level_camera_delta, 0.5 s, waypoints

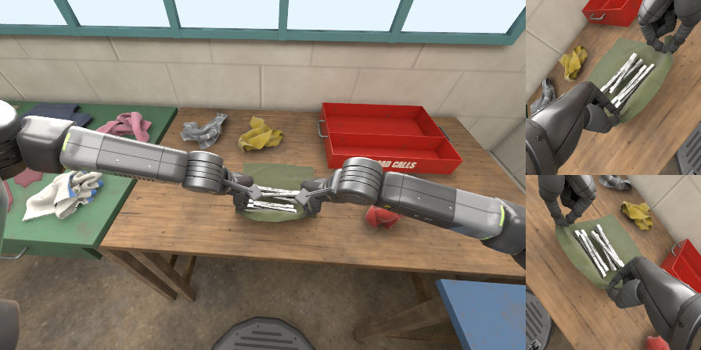R 123 513 316, -1 99 -15, -33 14 93, 0, tips 16 42 122, 17 56 124, 7 45 63, -10 43 56, -22 42 51. L -56 513 336, 0 99 -13, -44 -12 -89, 0, tips 14 -36 125, 17 -49 125, 6 -45 63, -10 -43 56, -22 -42 51. Base. Head 4 46. Camera 1373, 0 75 66, 100 0 0

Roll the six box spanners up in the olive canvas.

R503492534470500502500t504532482i506468481m500500501r500499500l500500500 L503491533469500503500t507459478i509537475m500500500r500500500l501501500 B500500500 E500500
